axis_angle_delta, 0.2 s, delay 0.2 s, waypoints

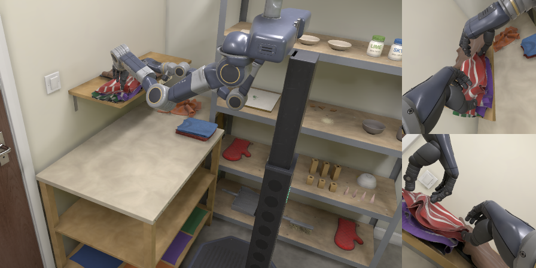R 681 -138 1206, 73 0 -69, 68 14 72, 26, tips 15 26 124, 21 67 126, 4 68 125, -13 68 121, -28 69 110. L 681 0 1200, 18 -5 -98, -49 86 -13, 36, tips 15 -21 124, 21 -73 125, 4 -72 125, -13 -73 122, -28 -74 109. Base. Camera -221 1254 1837, 31 -80 -50, -91 -40 7

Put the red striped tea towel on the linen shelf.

right position: -0.6 -0.1 0.0; rotation: 0.55 0.83 -0.04 0.9; gripper: 2.6; thumb: 0.0 0.0 0.0; index: 0.0 0.0 0.0; middle: 0.0 0.0 0.0; ring: 0.0 0.0 0.0; little: 0.0 0.0 0.0
left position: 0.2 -0.4 0.8; rotation: -0.85 -0.50 -0.15 2.5; gripper: 6.0; thumb: 0.0 1.2 0.0; index: 0.0 -1.2 0.0; middle: 0.0 -1.3 0.0; ring: 0.0 -1.2 0.0; little: 0.0 -1.3 0.0
base: 0.0 0.0 0.0
